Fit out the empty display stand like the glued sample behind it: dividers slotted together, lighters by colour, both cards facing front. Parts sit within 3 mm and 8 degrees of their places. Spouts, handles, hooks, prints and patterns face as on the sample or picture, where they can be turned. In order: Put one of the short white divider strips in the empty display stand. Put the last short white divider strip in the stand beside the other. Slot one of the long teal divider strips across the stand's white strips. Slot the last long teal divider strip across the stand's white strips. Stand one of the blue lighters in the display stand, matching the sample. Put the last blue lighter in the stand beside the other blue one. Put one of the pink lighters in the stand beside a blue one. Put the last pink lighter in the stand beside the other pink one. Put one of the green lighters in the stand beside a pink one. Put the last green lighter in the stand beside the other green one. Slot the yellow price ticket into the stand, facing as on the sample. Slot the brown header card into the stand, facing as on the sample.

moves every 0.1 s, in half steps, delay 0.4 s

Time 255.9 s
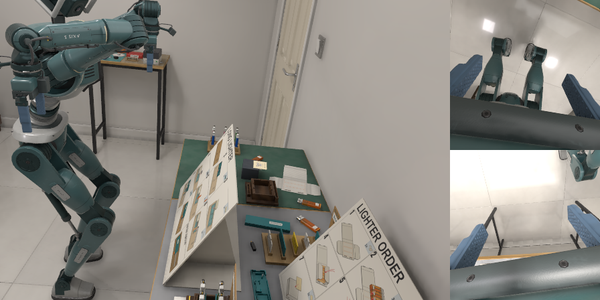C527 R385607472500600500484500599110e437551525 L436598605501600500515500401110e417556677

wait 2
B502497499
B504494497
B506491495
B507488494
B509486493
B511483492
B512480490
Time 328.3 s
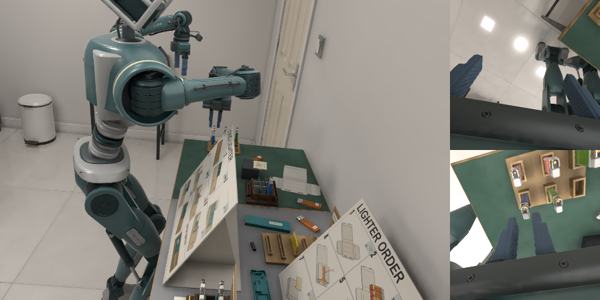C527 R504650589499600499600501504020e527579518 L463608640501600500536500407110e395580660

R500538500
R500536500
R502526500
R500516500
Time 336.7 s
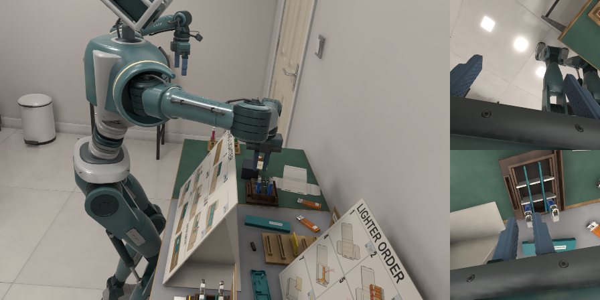C527 R543647515499600502600501502020e527576440 L464608640501600500536500407110e395580660

R470498603506498502500e523492592
R470498605506500502500
R468498605506500500500
R468496603506500500500
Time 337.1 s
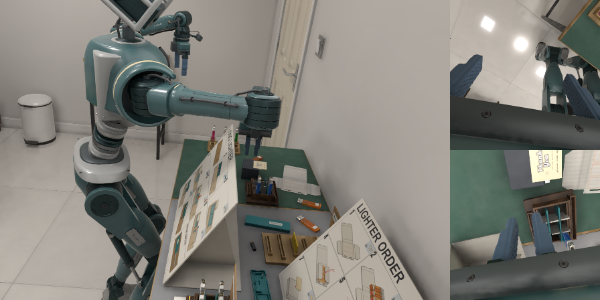C527 R536646535499600505600500503020e534575459 L464608640501600500536500407110e395579660

R468496603506500500500
R468496605506498500500
R470498603506498500500
R470498601508500501500
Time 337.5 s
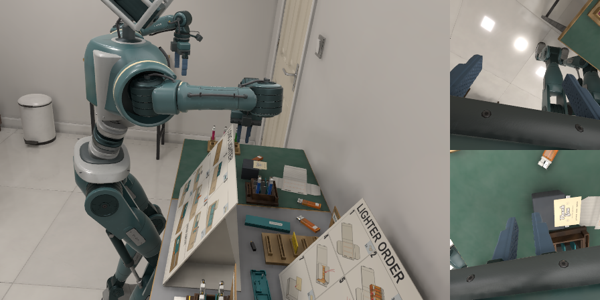C527 R529646561499600509600501503020e537575480 L464608640501600500536500407110e395580660

R468498601
R472500599506500500500
R475508584
R481516564504498500500
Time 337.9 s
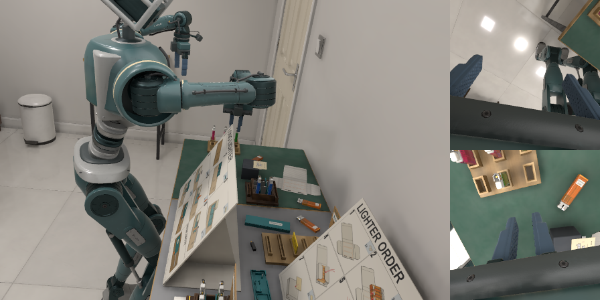C527 R522645581499599513600501503020e534578501 L463608640501600500536500407110e395580660

R491520537504500500500
R497520514
R500512504
hold
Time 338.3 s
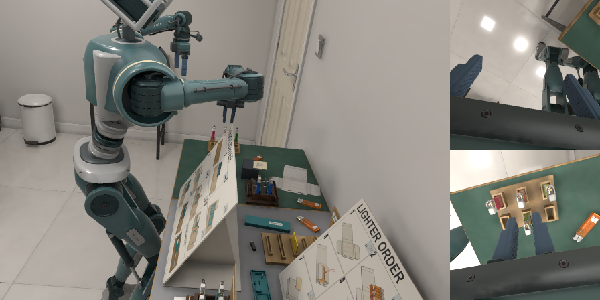C527 R517647600498599516600501504020e527581517 L463608640501600500536500407110e395580660

hold
R500500500
R500502500
R500508500
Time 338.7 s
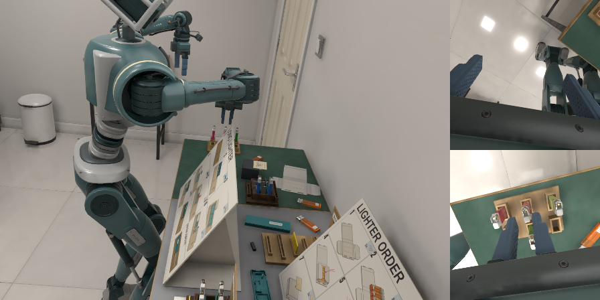C527 R516650602499599517600501503020e526582519 L463608640501600500536500407110e395580660

R500516500500498500500
R502528500
R502536500
R500538500
R500534500
R500526500
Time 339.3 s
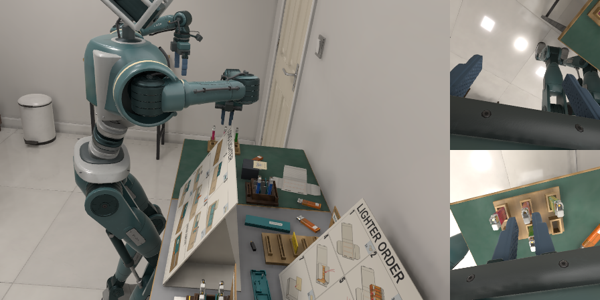C527 R516652602498599517600501504020e526584519 L463608640501600500536500407110e395580660

R500516500
R500510498
hold
hold
